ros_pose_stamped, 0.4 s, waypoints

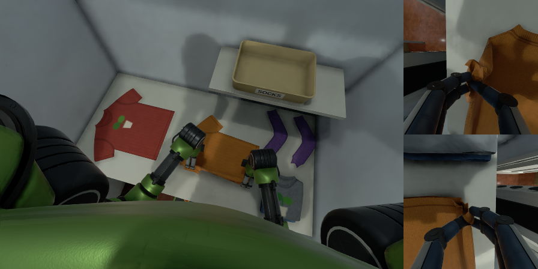R 241 -158 69, -48 4 -87, -87 7 49, 0, tips 0 -7 146, 12 5 147, -12 5 146. L 273 93 84, -49 4 -87, 87 -7 -49, 0, tips 0 7 145, 12 -6 146, -12 -6 147. Base. Camera 89 11 891, 39 7 -92, 19 -98 0
right_pose: {position: {x: 0.2411, y: -0.1576, z: 0.0694}, orientation: {x: 0.658, y: -0.710, z: -0.186, w: 0.167}}
right_gripper: {position: 0.0000}
right_thumb: {thumb_x: 0.0000, thumb_y: -0.0071, thumb_z: 0.1455}
right_index: {index_x: 0.0115, index_y: 0.0051, index_z: 0.1466}
right_middle: {middle_x: -0.0115, middle_y: 0.0050, middle_z: 0.1465}
left_pose: {position: {x: 0.2733, y: 0.0931, z: 0.0845}, orientation: {x: -0.711, y: -0.656, z: 0.170, w: 0.187}}
left_gripper: {position: 0.0000}
left_thumb: {thumb_x: 0.0000, thumb_y: 0.0067, thumb_z: 0.1448}
left_index: {index_x: 0.0115, index_y: -0.0061, index_z: 0.1464}
left_middle: {middle_x: -0.0115, middle_y: -0.0056, middle_z: 0.1467}
base: {forward: 0.0000, left: 0.0000, turn_left: 0.000}

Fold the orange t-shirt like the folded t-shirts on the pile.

right_pose: {position: {x: 0.2576, y: -0.1584, z: 0.0722}, orientation: {x: 0.643, y: -0.695, z: -0.238, w: 0.217}}
right_thumb: {thumb_x: 0.0000, thumb_y: 0.0227, thumb_z: 0.1265}
right_index: {index_x: 0.0115, index_y: -0.0176, index_z: 0.1340}
right_middle: {middle_x: -0.0115, middle_y: -0.0175, middle_z: 0.1340}
left_pose: {position: {x: 0.2985, y: 0.0912, z: 0.0870}, orientation: {x: -0.696, y: -0.642, z: 0.217, w: 0.238}}
left_thumb: {thumb_x: 0.0000, thumb_y: -0.0213, thumb_z: 0.1272}
left_index: {index_x: 0.0115, index_y: 0.0159, index_z: 0.1344}
left_middle: {middle_x: -0.0115, middle_y: 0.0173, middle_z: 0.1337}
